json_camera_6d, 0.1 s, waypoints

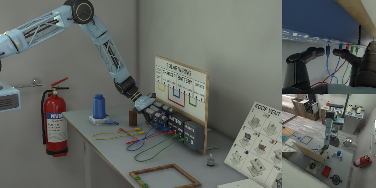R 101 156 2235, 66 75 -8, 36 -40 -84, 22, tips 0 -24 158, 30 122 160, 0 21 160, -30 118 163. Camera 780, 0 -97 -25
{"arm": {"position": [0.101, 0.156, 2.235], "rotation": [0.662, -0.528, 0.531, 0.356, -0.402, -0.844], "gripper": 0.022, "thumb": [0.000, -0.024, 0.158], "index": [0.030, 0.122, 0.160], "middle": [0.000, 0.021, 0.160], "ring": [-0.030, 0.118, 0.163]}}

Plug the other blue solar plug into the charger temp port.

{"arm": {"position": [0.099, 0.156, 2.234], "rotation": [0.662, -0.528, 0.531, 0.356, -0.402, -0.844], "gripper": 0.022, "thumb": [0.000, -0.025, 0.158], "index": [0.030, 0.124, 0.157], "middle": [0.000, 0.021, 0.160], "ring": [-0.030, 0.125, 0.157]}}
